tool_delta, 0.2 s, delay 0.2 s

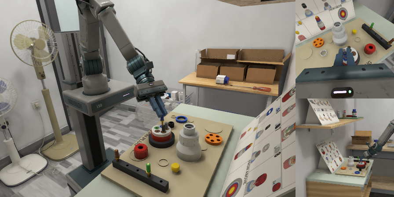R 32 281 553, 36 60 -71, -89 -1 -46, 9. Camera 394, -2 38 93, 100 6 0

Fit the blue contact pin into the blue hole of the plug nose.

R481500514500500500497
